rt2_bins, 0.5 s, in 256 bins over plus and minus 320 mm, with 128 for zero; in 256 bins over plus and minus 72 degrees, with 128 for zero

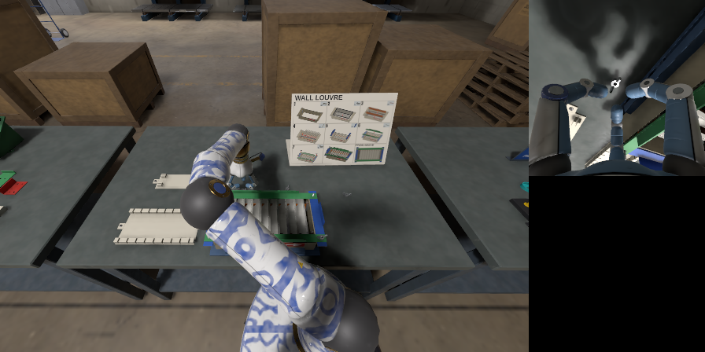R 539 240 898, 0 1 -100, -100 -2 0, 29, tips 0 -22 133, 20 11 133, -20 12 133. Base. Head 0 49. Camera 18 151 1544, 66 0 -75, 0 -100 0

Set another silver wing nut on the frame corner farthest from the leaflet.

0 127 130 115 128 128 124 202 128 128 128 128 128 128 128 128 128 128 128 128 128 128
